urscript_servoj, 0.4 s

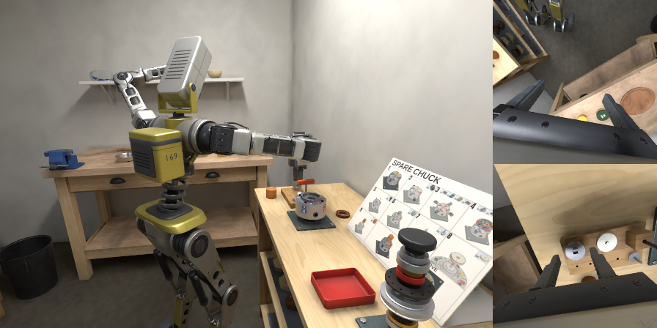R joints 76 43 -81 81 80 -88 -99, 514 -253 72, 0 0 -100, -69 -72 0, 56. L joints -3 131 30 102 136 -101 29, 331 316 410, 0 0 -100, 0 100 0, 110. Torso joints 435. Base. Camera -552 -799 509, 74 60 -28, 62 -78 -3
servoj([1.3250, 0.7541, -1.4155, 1.4146, 1.3993, -1.5318, -1.7237]) # right
rq_move(125) # right
servoj([-0.0597, 2.2893, 0.5269, 1.7746, 2.3780, -1.7579, 0.5078]) # left
rq_move(0) # left
set_torso([0.435])
set_base([0.000, 0.000, 0.0000])

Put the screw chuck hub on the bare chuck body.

servoj([1.3232, 0.7565, -1.4250, 1.4180, 1.3966, -1.5197, -1.7206]) # right
servoj([-0.0602, 2.2900, 0.5275, 1.7732, 2.3786, -1.7588, 0.5074]) # left
set_base([0.000, 0.000, 0.0004])
